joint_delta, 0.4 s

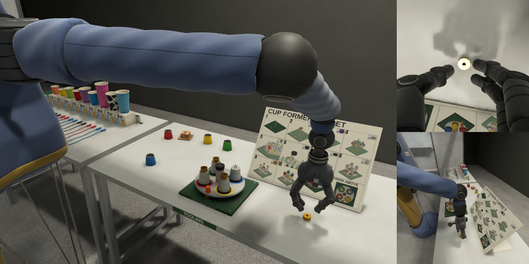R joints 92 75 -118 80 -63 4 -4, 636 -796 62, 0 0 -100, -18 98 0, 31, tips 0 -27 176, 15 27 178, -15 26 178. Torso joints 840. Base. Camera -248 -944 710, 75 53 -40, 57 -82 -2

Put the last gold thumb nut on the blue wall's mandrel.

R481485473483547514504501t500500500i500500500m500500500 B500500500
